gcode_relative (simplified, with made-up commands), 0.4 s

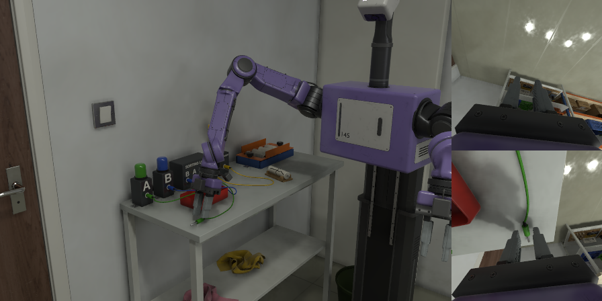R 554 -319 883, 32 6 -94, -16 99 0, 28. L 503 413 1023, 31 9 -95, -29 96 0, 28. Camera 1349 728 1479, -63 -73 -28, -75 66 -1

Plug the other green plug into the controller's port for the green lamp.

T1 G91 G1 X-0.5 Y-0.5 Z-11.3
